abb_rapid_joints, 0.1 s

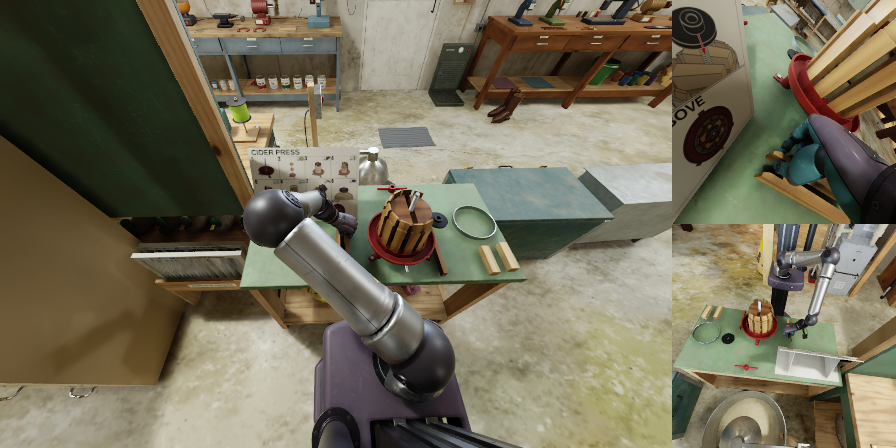R joints -53 63 -40 90 3 52 114, 517 96 25, 0 0 -100, -1 -100 0, 0, tips 15 36 124, 16 55 126, 6 44 65, -10 41 58, -21 41 52. Torso joints 696. Base. Camera 16 153 772, 59 -2 -81, -3 -100 0
MoveAbsJ [-52.7,62.6,-39.9,90.3,2.8,52.3,114.1], vmax, fine, tool0;
g_MoveTo 0.0;
Set_thumb [15.0,35.6,124.0];
Set_index [16.4,54.6,125.5];
Set_middle [6.2,43.7,65.1];
Set_ring [-9.6,41.0,57.6];
Set_little [-21.5,41.2,52.3];
Set_torso [695.9];
Set_base [0.0,0.0,0.0];

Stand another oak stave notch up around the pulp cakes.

MoveAbsJ [-52.9,61.7,-40.3,90.6,2.5,52.8,113.8], vmax, fine, tool0;
Set_thumb [16.0,44.6,121.0];
Set_index [17.4,45.6,121.5];
Set_middle [6.2,44.7,63.1];
Set_ring [-10.6,42.0,56.6];
Set_little [-21.4,41.5,51.4];
Set_base [0.0,0.1,0.0];
